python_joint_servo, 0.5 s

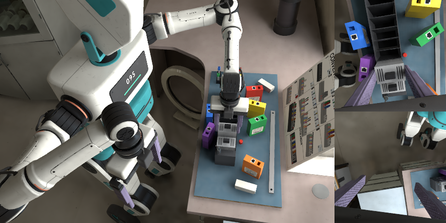R joints 139 56 -104 107 -56 108 -127, 360 -275 412, 0 0 -100, 0 100 0, 128. L joints 98 37 -106 107 93 -77 -3, 433 146 134, 0 0 -100, 95 31 0, 70. Torso joints 305. Base. Camera 658 -513 1138, -38 50 -78, 87 48 -11
right.servo_j([2.425, 0.986, -1.810, 1.866, -0.978, 1.891, -2.221])
right.gripper.move(0.128)
left.servo_j([1.706, 0.642, -1.850, 1.861, 1.623, -1.351, -0.060])
left.gripper.move(0.070)
torso.move(0.305)
base.move(0.000, 0.000, 0.000)

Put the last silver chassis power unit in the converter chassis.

right.servo_j([2.424, 0.983, -1.811, 1.861, -0.978, 1.891, -2.223])
left.servo_j([1.634, 0.629, -1.879, 1.837, 1.553, -1.295, -0.055])
left.gripper.move(0.056)
